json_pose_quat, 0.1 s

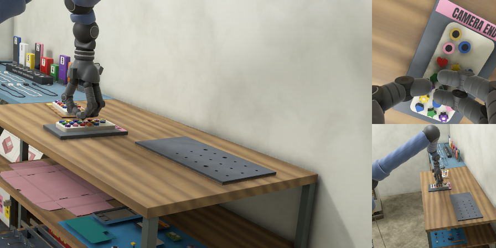R 689 -523 44, -1 1 -100, -71 -70 0, 4, tips 0 -15 158, 15 14 160, -15 10 160. Base. Camera -1001 -502 429, 95 -20 -22, -18 -98 9
{"arm": {"position": [0.689, -0.523, 0.044], "rotation": [0.004, -0.923, 0.385, 0.006], "gripper": 0.004, "thumb": [0.000, -0.015, 0.158], "index": [0.015, 0.014, 0.160], "middle": [-0.015, 0.010, 0.160]}, "base": [0.000, 0.000, 0.000]}

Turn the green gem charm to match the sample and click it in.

{"arm": {"position": [0.690, -0.522, 0.044], "rotation": [0.002, -0.890, 0.457, 0.006], "gripper": 0.001, "thumb": [0.000, -0.013, 0.158], "index": [0.015, 0.012, 0.159]}}
